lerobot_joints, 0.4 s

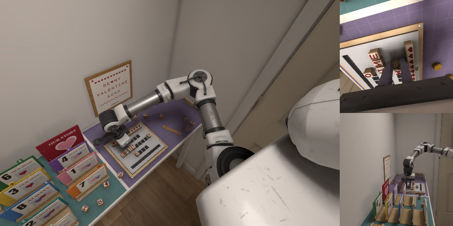R joints 27 103 -105 115 -87 83 161, 640 166 36, 5 -20 -98, 96 26 0, 19. Torso joints 611. Base. Camera 218 287 780, 50 -43 -75, -52 -85 14
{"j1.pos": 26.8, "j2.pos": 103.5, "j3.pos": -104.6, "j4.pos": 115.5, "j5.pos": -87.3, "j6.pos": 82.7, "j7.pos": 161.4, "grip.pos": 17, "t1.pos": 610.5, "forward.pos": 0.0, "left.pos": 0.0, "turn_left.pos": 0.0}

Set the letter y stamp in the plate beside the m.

{"j1.pos": 26.6, "j2.pos": 103.2, "j3.pos": -105.1, "j4.pos": 115.4, "j5.pos": -87.9, "j6.pos": 82.4, "j7.pos": 161.6, "grip.pos": 31, "t1.pos": 610.5, "forward.pos": -0.2, "left.pos": -0.1, "turn_left.pos": 0.0}
